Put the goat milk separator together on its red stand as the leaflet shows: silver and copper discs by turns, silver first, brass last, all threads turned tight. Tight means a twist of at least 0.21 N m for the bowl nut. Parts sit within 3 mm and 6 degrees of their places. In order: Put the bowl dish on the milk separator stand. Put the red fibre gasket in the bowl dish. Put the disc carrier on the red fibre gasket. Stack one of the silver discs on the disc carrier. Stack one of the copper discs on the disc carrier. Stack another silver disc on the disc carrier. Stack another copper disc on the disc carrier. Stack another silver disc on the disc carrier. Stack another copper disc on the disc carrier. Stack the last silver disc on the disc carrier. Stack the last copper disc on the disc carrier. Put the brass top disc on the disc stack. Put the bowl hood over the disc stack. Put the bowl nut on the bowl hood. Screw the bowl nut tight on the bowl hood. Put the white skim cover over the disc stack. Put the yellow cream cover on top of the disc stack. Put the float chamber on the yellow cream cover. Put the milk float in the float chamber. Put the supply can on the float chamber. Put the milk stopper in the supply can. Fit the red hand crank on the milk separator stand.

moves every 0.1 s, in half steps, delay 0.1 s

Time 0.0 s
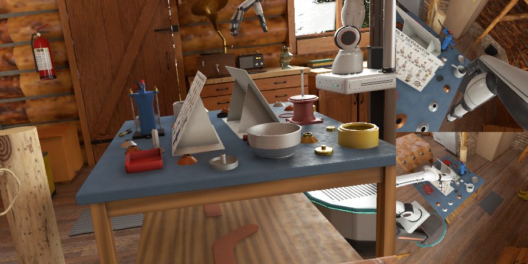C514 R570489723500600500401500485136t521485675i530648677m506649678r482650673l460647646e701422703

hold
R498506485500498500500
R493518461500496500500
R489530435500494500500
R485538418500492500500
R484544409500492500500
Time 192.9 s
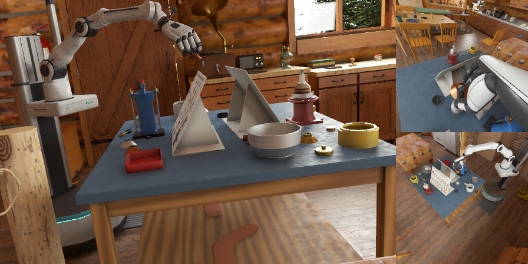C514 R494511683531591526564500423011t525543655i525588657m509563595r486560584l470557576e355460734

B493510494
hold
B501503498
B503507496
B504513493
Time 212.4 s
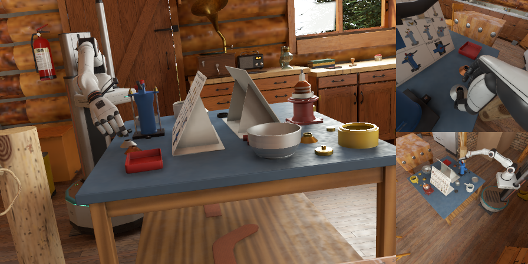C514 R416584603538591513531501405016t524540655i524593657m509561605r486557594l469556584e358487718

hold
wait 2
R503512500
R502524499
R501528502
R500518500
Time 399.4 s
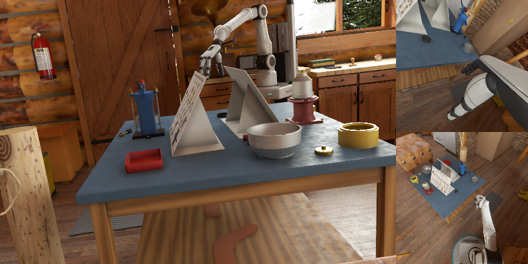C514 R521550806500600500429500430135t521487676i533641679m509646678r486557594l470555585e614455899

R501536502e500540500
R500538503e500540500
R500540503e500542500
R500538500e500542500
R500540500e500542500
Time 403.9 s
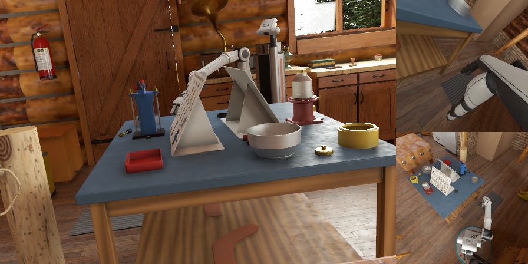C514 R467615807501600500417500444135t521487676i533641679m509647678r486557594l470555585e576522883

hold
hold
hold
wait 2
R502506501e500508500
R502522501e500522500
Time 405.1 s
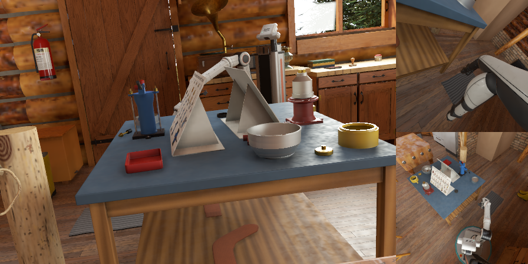C514 R468626807500600500417500444135t521487676i533641679m509647678r486557594l470555585e576531883

R500524503e503538503
hold
R500498500
hold
hold
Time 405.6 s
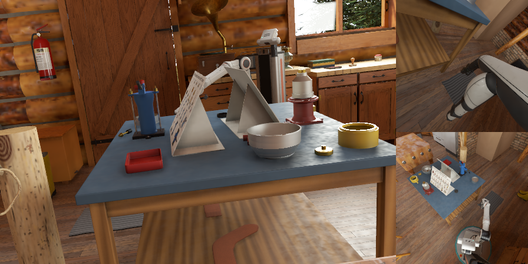C514 R467631808500600500417500444135t521487676i533641679m509647678r486557594l470555585e576538883

hold
hold
Rt500499500i500506498r500500502
Ri498507498m499501500r500498522l502496510
Rt500498500i497507498m497502500r496524563l500504543
Rm497502500r493571572l494543566
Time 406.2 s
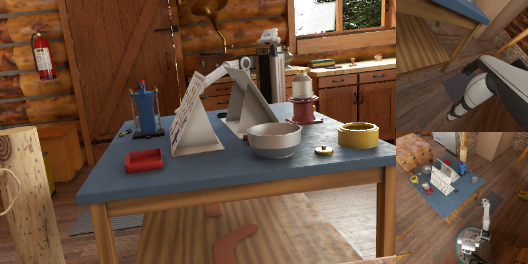C514 R467631808500600500417500444136t521486676i532645678m508647678r486554612l472552594e576538883

Ri499502499m498502500r496585546l489586547
Rr501561511l488581511
Rr502526498l496543491
Rr501511498l500513493
R502506501501500498500r500505499l501505497
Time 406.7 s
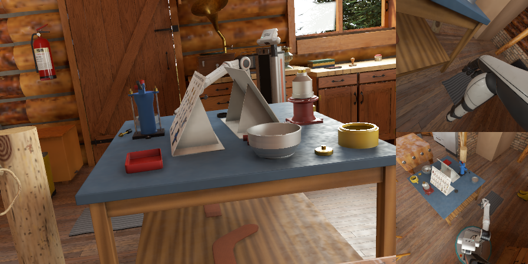C514 R467631808500600500417500444136t521485675i530648677m506649678r482648673l460644647e576538883

R506526500502496491500r500502500
R511552499506492484500l501500500
R514580499508490478500l501500500
R517596499507488472500
R523602498507486470500
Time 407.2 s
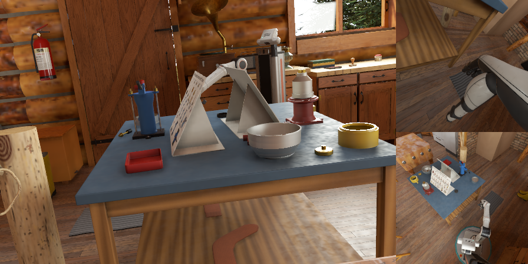C514 R471645807514599505422514439136t521485675i530649677m506649678r482650673l461647646e569539879

R525600495504484470500
R529598493502484470500
R533598491500486469500
R538598492497486469500
R540598492493486468500
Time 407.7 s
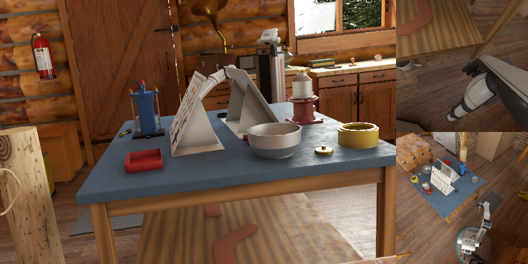C514 R482675806544589514443539428136t521485675i530649677m506649678r482650673l461647646e545551867

R543596492490486468500
R546594489487486468500
R549594489483488467500
R549594489480490468500
R550590487477492468500
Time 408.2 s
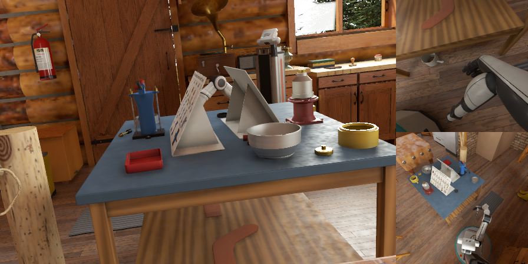C514 R496701802567573511467543416136t521485675i530649677m506649678r482650673l461647646e525569859

R553592487473494470500
R553594487469498472500
R553592487468502473500
R553592487464508475500l499500500
R553592484461512478500
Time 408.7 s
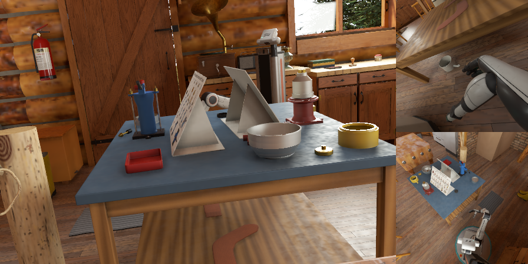C514 R510723797583556498479527406136t521485675i530649677m506649678r482650673l461647646e512591855

R550588477463516482500
R545578465466518487500
R534560450476514491500
R522544440487510494500
R512530429
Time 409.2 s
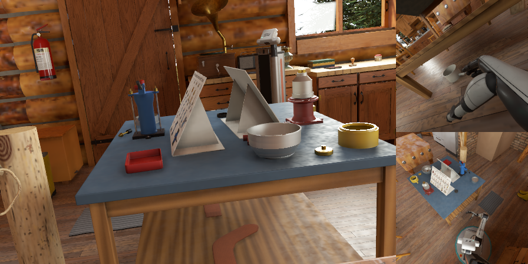C514 R522744784588539474471502404136t521485675i530649677m506649678r482650673l460647646e506626850

R509524427497504500500
R506518424
R507520423
R505518423
R505518429
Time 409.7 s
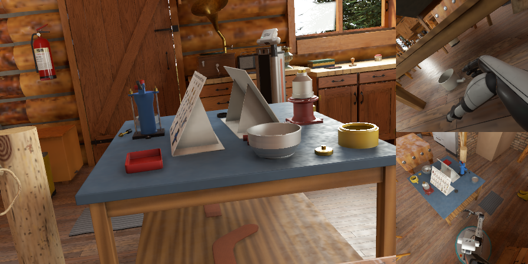C514 R523750766588538473470501405136t521485675i530649677m506649678r482650673l460647646e512636842

R503512443
R502508460
R501502474
R500500487
R499498494
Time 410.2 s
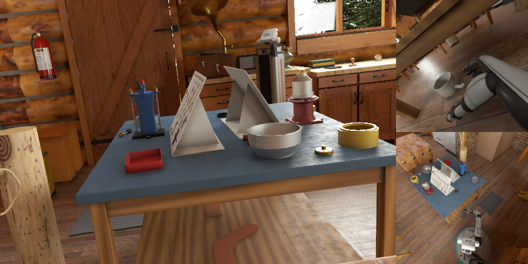C514 R524753754588538472470501405136t521485675i530649677m506649678r482650673l460647646e517644836

hold
hold
hold
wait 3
R500498497
hold
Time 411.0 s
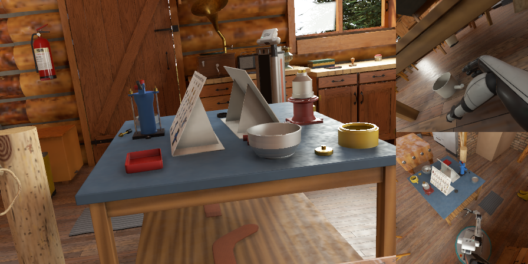C514 R524753754588539472469501405136t521485675i530649677m506649678r482650673l460647646e517643836

hold
hold
R500498500
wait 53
R501500496
R504502480500498500500
R507504464
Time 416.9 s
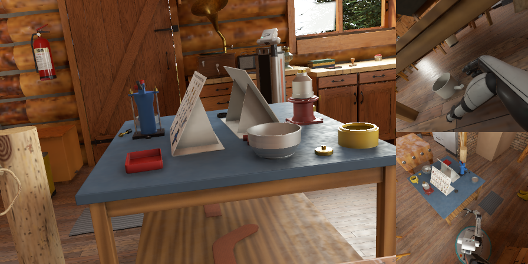C514 R524753752588539472469501405136t521485675i530649677m506649678r482650673l460647646e518644836

R509504452499496502500
R510508448499496502500
R512508448
R515506450500498503500
R527506455
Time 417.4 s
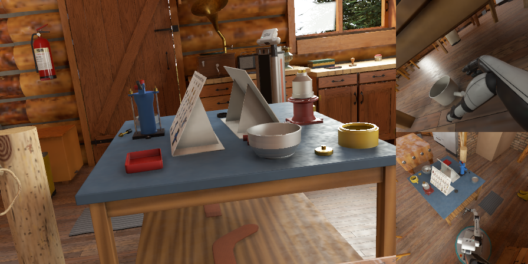C514 R527756738589539477474501403136t521485675i530649677m506649678r482650673l460647646e526656832

R540506465
R548508477
R549504481
R551504486
R549504489
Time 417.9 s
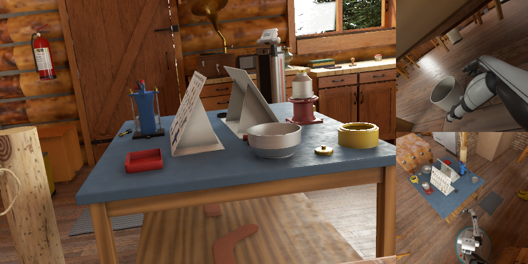C514 R538758732589540476474500403136t521485675i530649677m506649678r482650673l460647646e530655827

R543502489498500499500
R535500493
R532500493
R528500492
R528498492
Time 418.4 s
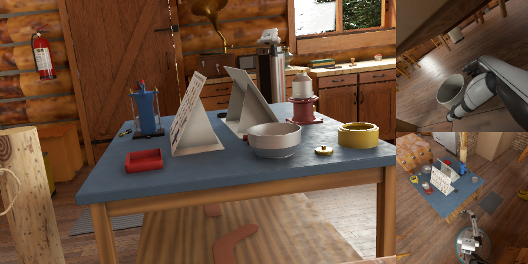C514 R549759729589539476474500404136t521485675i530649677m506649678r482650673l460647646e534652823

R529498493
R529500493
R528500492
R529498493
R525498495
